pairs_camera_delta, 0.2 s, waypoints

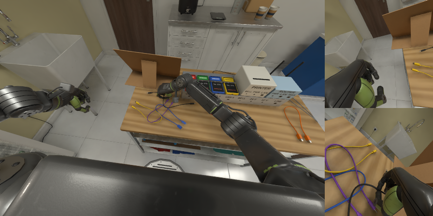R 10 -66 718, 3 41 91, -96 -24 14, 0, tips 18 38 107, 20 52 108, 6 43 70, -10 40 63, -21 39 57. L -331 -11 493, 24 47 85, 31 79 -53, 9, tips 18 -29 107, 18 -64 108, 6 -43 74, -10 -40 66, -21 -39 60. Base. Head 7 57. Camera 603, 0 -55 -84

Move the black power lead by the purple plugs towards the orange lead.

R: position x=+0 y=-2 z=-3 thumb thumb_x=+1 thumb_y=+10 thumb_z=-5 index index_x=+1 index_y=-10 index_z=-7 middle middle_x=+0 middle_y=+0 middle_z=-5 ring ring_x=+0 ring_y=+0 ring_z=-4 little little_x=+0 little_y=+1 little_z=-4 | L: position x=+0 y=+0 z=+0 rotation rx=+0.1 ry=+0.0 rz=-0.2 grip=-1 thumb thumb_x=+0 thumb_y=+0 thumb_z=+0 index index_x=+0 index_y=+0 index_z=+0 middle middle_x=+0 middle_y=+0 middle_z=-1 ring ring_x=+0 ring_y=+0 ring_z=+1 little little_x=+0 little_y=+0 little_z=-1 | base forward=+0 left=+0 turn_left=+0.0
